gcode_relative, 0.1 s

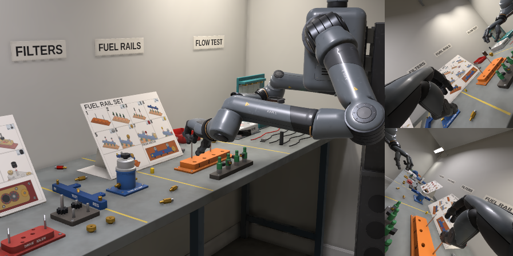R 436 -246 185, 45 37 -81, 60 54 58, 32, tips 17 23 123, 26 71 125, 6 71 125, -13 41 67. L 432 243 181, 43 -38 -82, -61 55 -57, 32, tips 16 -22 124, 26 -71 125, 6 -71 125, -13 -40 67. Base. Camera -40 1575 544, 33 -92 -21, -94 -34 0

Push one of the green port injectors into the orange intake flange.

T1 G91 G1 X0.0 Y0.0 Z0.0 A0.0 B0.0 C0.0 S31.4
T2 G91 G1 X0.0 Y0.0 Z0.0 A0.0 B0.0 C0.0 S31.6
M100 (base) 5.0 -0.1 -2.8
